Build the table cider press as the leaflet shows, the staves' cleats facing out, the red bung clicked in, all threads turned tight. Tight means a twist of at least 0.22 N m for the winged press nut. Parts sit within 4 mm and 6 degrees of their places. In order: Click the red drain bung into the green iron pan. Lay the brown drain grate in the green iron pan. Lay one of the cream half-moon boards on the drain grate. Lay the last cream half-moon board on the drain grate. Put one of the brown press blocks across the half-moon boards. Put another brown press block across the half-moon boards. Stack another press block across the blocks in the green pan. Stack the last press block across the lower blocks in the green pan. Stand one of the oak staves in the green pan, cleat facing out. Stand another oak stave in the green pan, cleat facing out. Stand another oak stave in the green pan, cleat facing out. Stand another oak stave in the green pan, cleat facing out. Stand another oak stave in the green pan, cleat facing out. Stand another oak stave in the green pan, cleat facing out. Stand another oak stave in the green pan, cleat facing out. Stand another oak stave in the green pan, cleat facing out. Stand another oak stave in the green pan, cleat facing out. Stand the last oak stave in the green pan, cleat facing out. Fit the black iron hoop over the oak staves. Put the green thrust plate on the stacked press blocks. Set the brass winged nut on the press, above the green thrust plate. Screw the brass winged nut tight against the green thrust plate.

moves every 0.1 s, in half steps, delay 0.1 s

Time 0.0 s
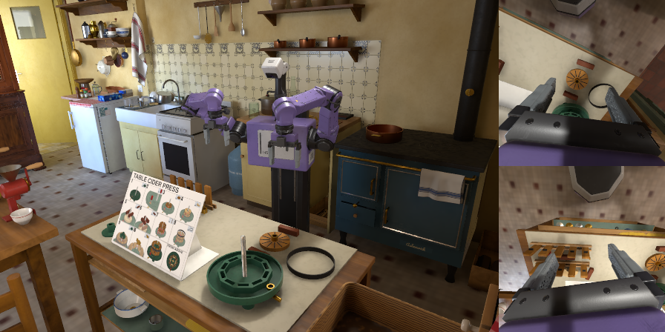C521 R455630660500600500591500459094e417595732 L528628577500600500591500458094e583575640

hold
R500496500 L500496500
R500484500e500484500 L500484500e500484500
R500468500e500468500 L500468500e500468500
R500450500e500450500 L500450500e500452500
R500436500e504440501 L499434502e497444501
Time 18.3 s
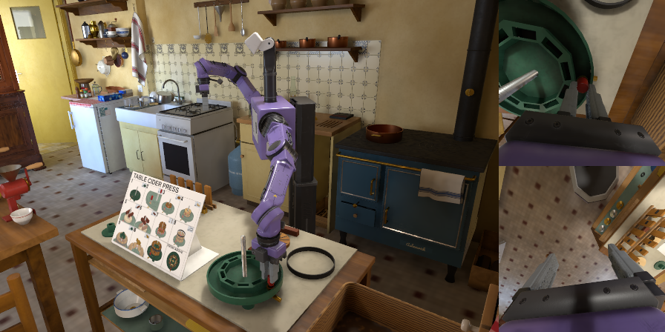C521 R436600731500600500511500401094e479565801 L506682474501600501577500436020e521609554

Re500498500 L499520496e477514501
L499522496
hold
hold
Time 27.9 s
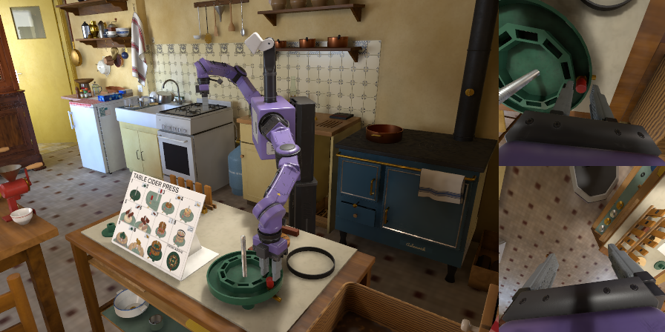C521 R436600732500600500511500401094e479565801 L507679475500600500576500435033e530613555

hold
hold
hold
hold
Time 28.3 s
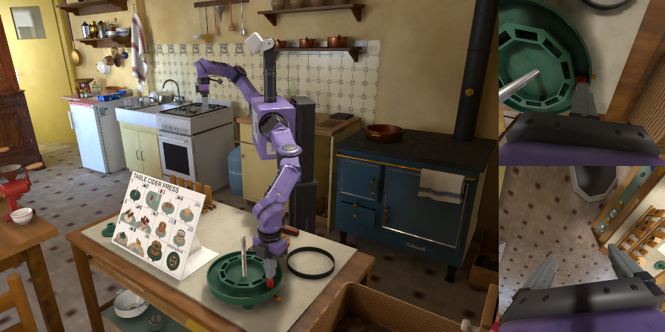C521 R436600731500600500511500401094e479565801 L507679475500600499576500435000e531614555

hold
L500508500
L500516500
L500522500502500501500
L498522499
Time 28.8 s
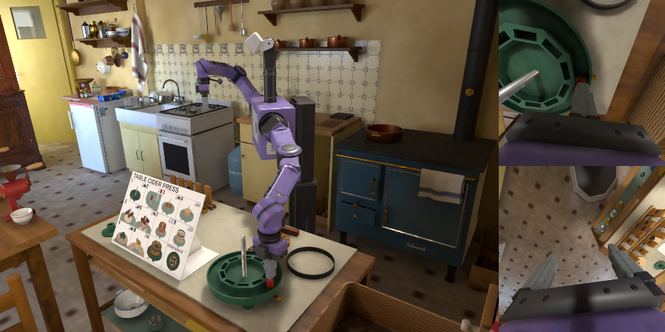C521 R436600731500600500511500401094e479565801 L507680475500600499576500436000e530614555

L498522499
L501528498
hold
hold
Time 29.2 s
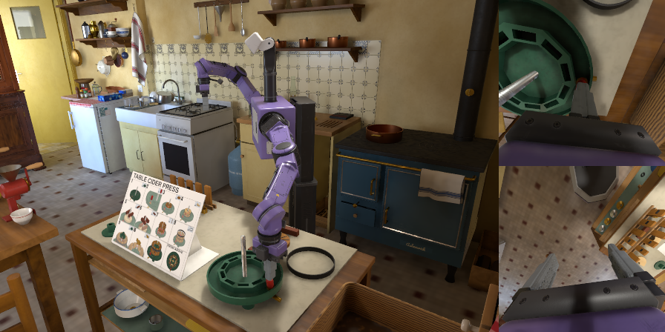C521 R436601733500600499511499401094e479565801 L507681475500600499576500435000e527612555

hold
hold
hold
hold
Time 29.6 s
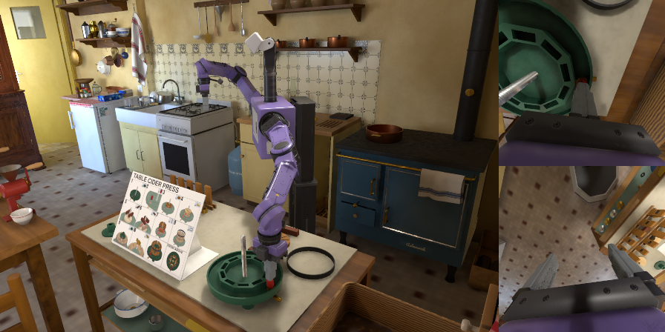C521 R436601733500600499511499401094e479565801 L507681475500600499576499435000e526612554

L499532497
L499534497
hold
L499532496
hold
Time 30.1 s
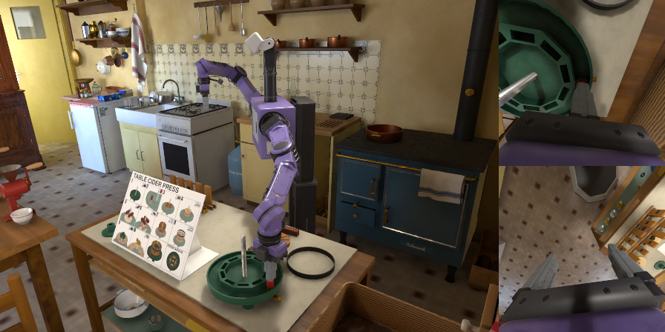C521 R436601733500600499511499401094e479565801 L507682475500600499576499435000e526612554

hold
hold
hold
hold
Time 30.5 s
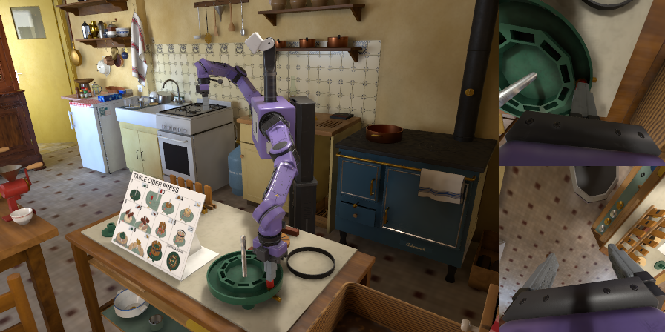C521 R436601733500600499511499401094e479565801 L508682475500600500576499435000e526612554

L497518497
L497504497e517506499
L497494495502500501534e520506504
Le518506503
hold
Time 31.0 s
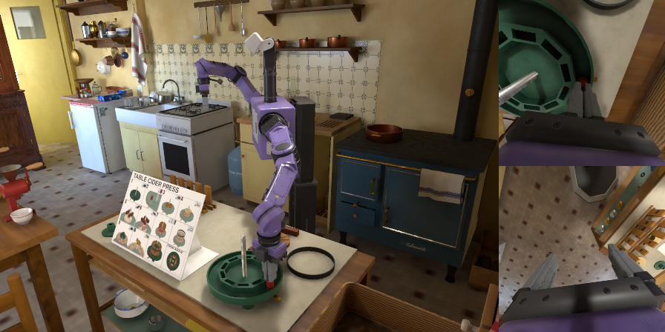C521 R436600731500600500511500401094e479565801 L507682475501600501576500435034e528613555

hold
L499498502
L499512502
L501520498
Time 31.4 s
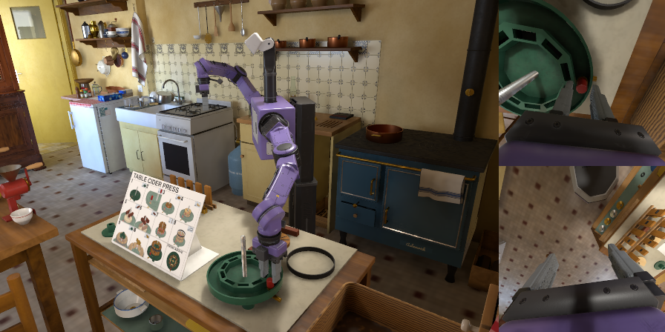C521 R436600732500600500511500401094e479565801 L507681475500600500576500435034e528613555

L501518498
hold
hold
hold
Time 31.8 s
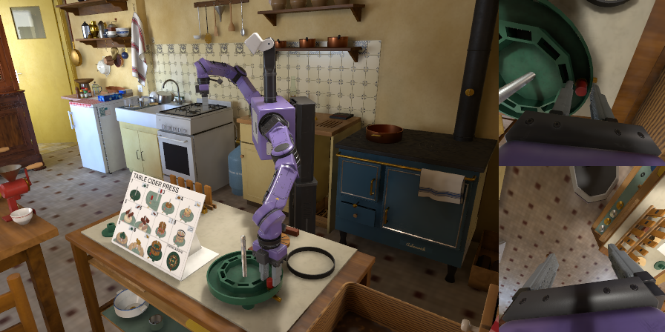C521 R436600731500600500511500401094e479565801 L507684475500600500576500435034e527612555

hold
L500500500500500500466
hold
L500500500
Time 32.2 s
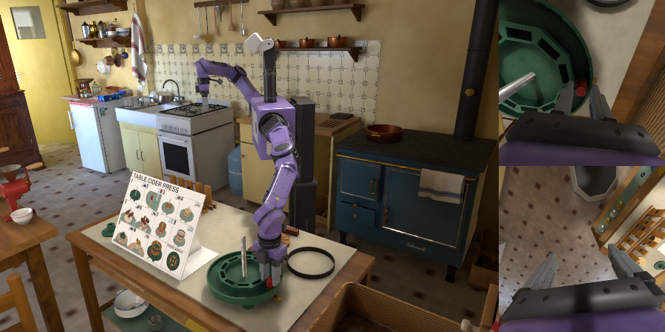C521 R436600731500600500511500401094e479565801 L507684475500600500576500435020e527612555

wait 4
L500498500
hold
hold
hold
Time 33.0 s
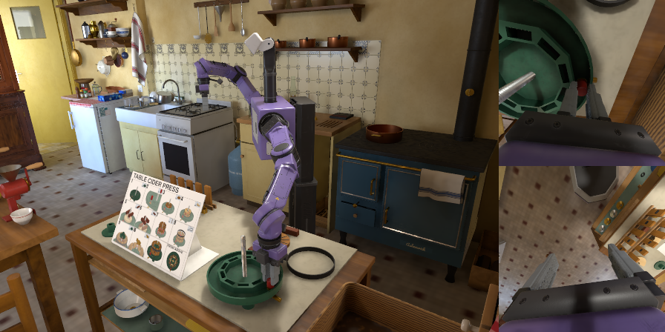C521 R436600731500600500511500401094e479565801 L507684475500600500576500435020e527612555

hold
L500500500500500500514
hold
hold
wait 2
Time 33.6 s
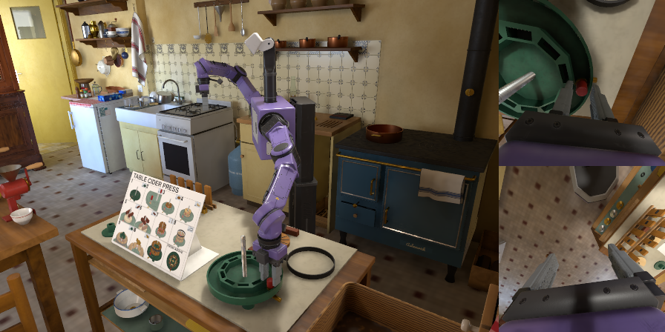C521 R436600731500600500511500401094e479565801 L507684475500600500576500435034e527612555

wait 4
L499498502
L499484502e514504502
L499468502
L500466500
hold
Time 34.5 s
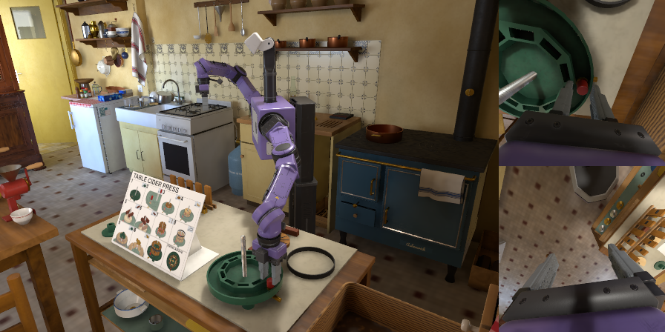C521 R436600731500600500511500401094e479565801 L507681475500600500576500435034e529613555

L502490501
hold
hold
L500500500500500500466
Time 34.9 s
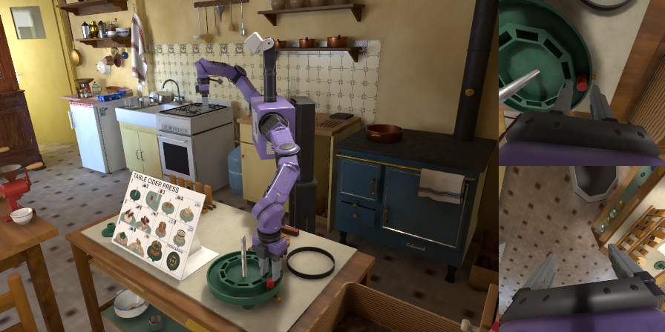C521 R436600731500600500511500401094e479565801 L507679475500600500576500435034e530613555

hold
hold
hold
hold
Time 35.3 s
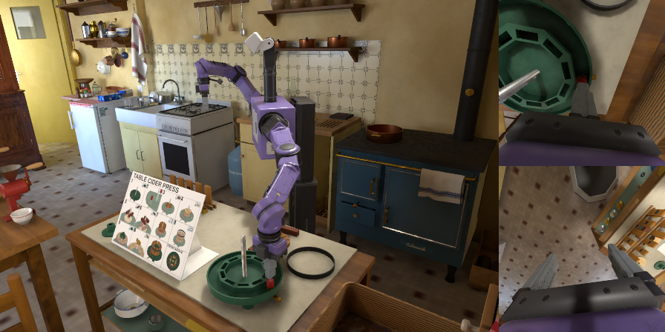C521 R436600731500600500511500401094e479565801 L507679475500600500576500435000e529613555

hold
L500508500
L500516500
L500522500
L500522500
L500522500
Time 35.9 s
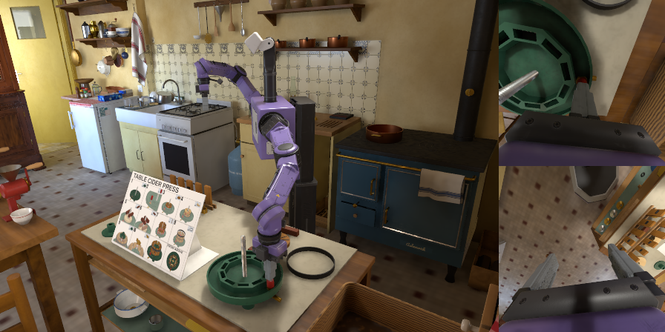C521 R436600731500600500511500401094e479565801 L507681475500600500576500435000e529612555

L500520500
L503520499
L503520497500498500500
hold
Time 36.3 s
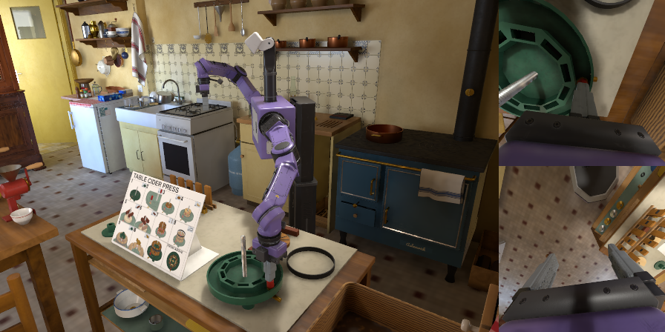C521 R436601733500600499511500401094e479565801 L507682475500600500576500435000e527612554

hold
hold
L499510497
L501502498e517506499
L501504496e515506500
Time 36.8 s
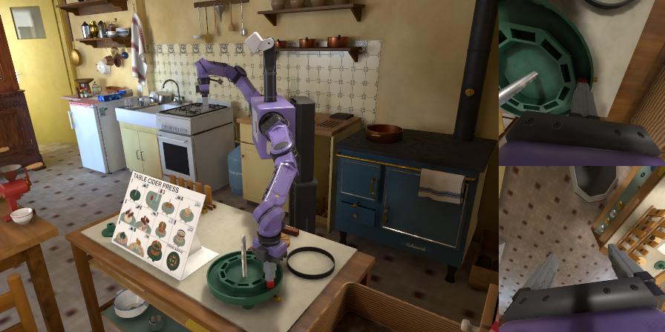C521 R436601732500600500511500401094e479565801 L507682475500600500577500436000e527612555

L501512496e504502499
L501518498e494500498
L503524499e488496498
Le492498498
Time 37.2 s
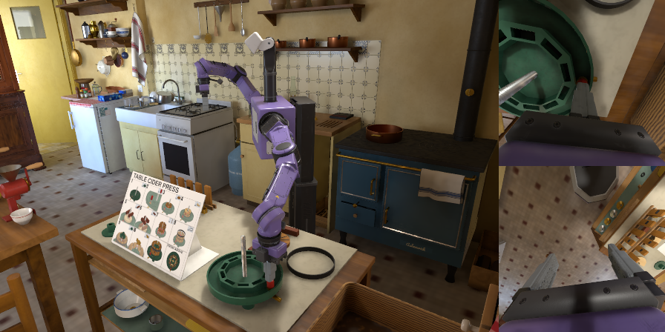C521 R436600732500600500511500401094e479565801 L507682475500600499577500436000e527611555

hold
hold
hold
hold
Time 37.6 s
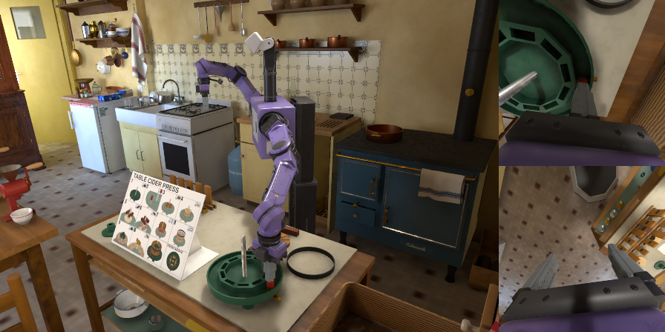C521 R436601733500600499511499401094e479565801 L507682475500600499577499436000e526611554

L501510498e516510501
L501494498e525514501
L501488498e527512502
Le517508499
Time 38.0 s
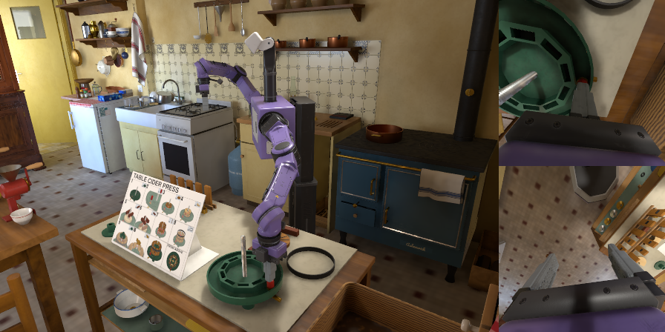C521 R436600732500600500511500401094e479565801 L507682475500600500577500436000e527612555

L502488501500500500500
hold
hold
hold
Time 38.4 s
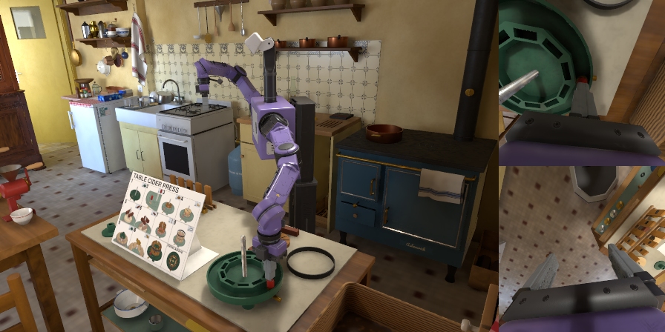C521 R436600732500600500511500401094e479565801 L507680475500600500577500436000e529612555

L500486515504500499500
L503464530506500495500
L507448550508500494500
L514458584512500487500
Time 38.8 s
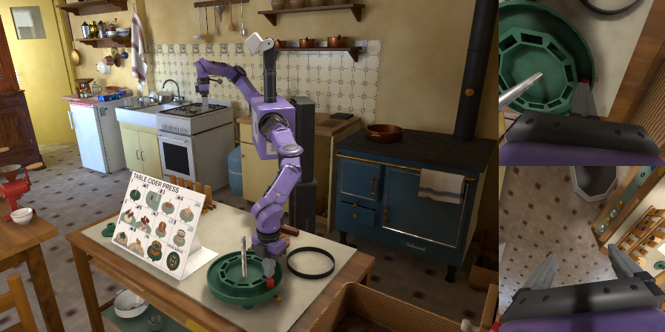C521 R436600731500600500511500401094e479565801 L507677479501600503577501436000e535615556

L519482619518498483540e595546532
L523504648524498478540e599540539
L525514663529498475540e592526541
L522518670531498476513e582506538
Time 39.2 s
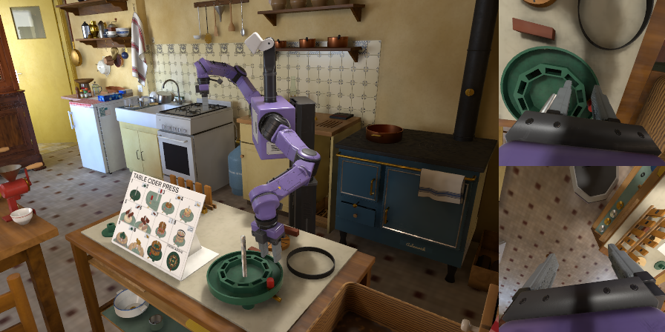C521 R436600731500600500511500401094e479565801 L510675498511599513577499437050e550621561

L521520674533498475500e570488532
L521520674533498475500e562476530
L521522674533498475500e553466525
L521522674532498477500e547464523
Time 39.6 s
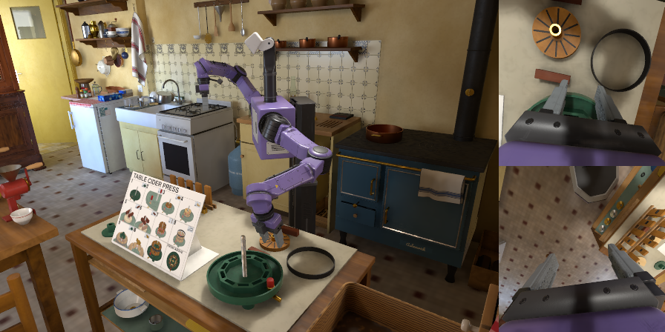C521 R436600732500600500511500401094e479565801 L513678521522594526578499437052e559620565

L520520672532498477500e540466521
L517516654531498480500
L515512626526498483500
L510510583518498489500
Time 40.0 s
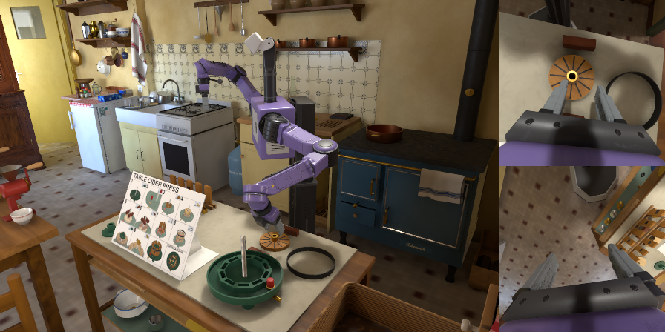C521 R436600732500600500511500401094e479565801 L516681549534585541578499437052e567614569

hold
hold
hold
hold
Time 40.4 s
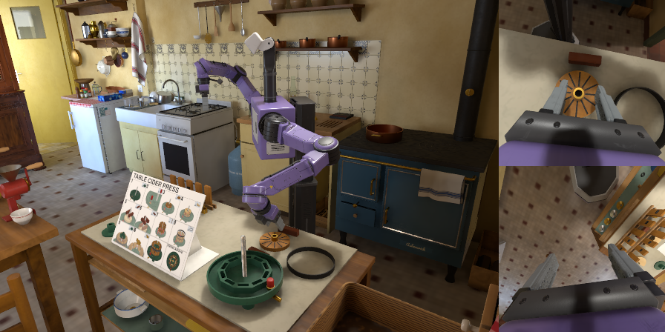C521 R436600731500600500511500401094e479565801 L517682554536582544578499438052e567613570

hold
hold
L499524502
L498550499
L498570499e488542498
